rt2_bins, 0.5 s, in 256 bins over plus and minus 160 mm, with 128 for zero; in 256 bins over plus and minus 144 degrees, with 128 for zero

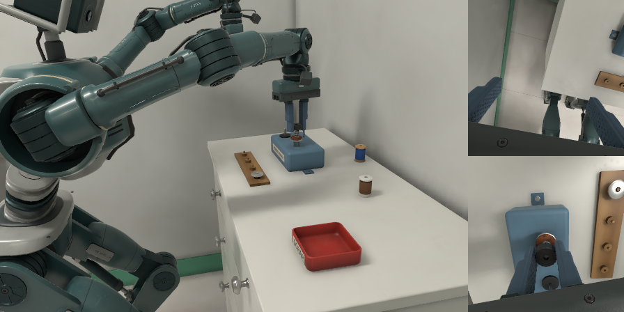R 573 -32 109, 0 -1 -100, -99 -14 0, 24. L 481 280 245, 0 0 -100, 0 -100 0, 110. Base. Camera 259 -879 371, 16 92 -35, 98 -19 -7

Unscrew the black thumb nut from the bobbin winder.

0 128 128 128 128 128 179 255 128 128 128 128 128 128 0 128 128 128
